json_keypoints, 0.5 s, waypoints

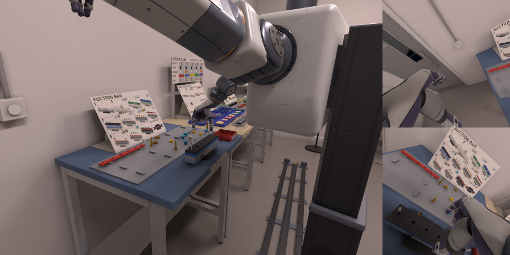R 446 -125 988, -1 3 -100, 98 19 0, 53, tips 16 -1 124, 15 90 126, 6 44 74, -10 40 66, -22 39 60. L 353 353 1378, 0 0 -100, -88 -48 0, 96, tips 15 12 123, 21 -106 124, 4 -106 125, -13 -107 122, -28 -104 102. Base. Camera -115 624 1257, 62 -74 -28, -77 -64 1
{"right": {"points": [447.4, -128.7, 1108.4, 410.1, -131.5, 988.7, 482.1, -117.7, 988.3], "thumb": [15.5, -1.4, 124.5], "index": [15.3, 90.0, 126.2], "middle": [6.2, 43.6, 74.4], "ring": [-9.8, 40.0, 66.2], "little": [-21.7, 38.7, 59.9]}, "left": {"points": [352.6, 353.0, 1498.1, 302.0, 325.0, 1378.0, 403.9, 380.6, 1378.2], "thumb": [15.0, 12.0, 123.1], "index": [21.1, -105.7, 124.2], "middle": [4.0, -106.2, 125.3], "ring": [-12.5, -106.9, 121.5], "little": [-28.1, -104.4, 102.2]}, "base": [0.0, 0.0, 0.000]}

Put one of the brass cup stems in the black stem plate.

{"right": {"points": [532.3, -100.3, 1076.3, 506.7, -81.7, 958.5, 549.2, -73.4, 958.5], "thumb": [15.4, 20.9, 124.5], "index": [15.3, 71.0, 125.3], "middle": [6.1, 44.0, 74.5], "ring": [-9.9, 40.7, 65.3], "little": [-21.4, 38.6, 59.9]}, "left": {"points": [353.1, 353.3, 1497.9, 302.4, 325.3, 1377.8, 404.3, 380.9, 1378.0]}}
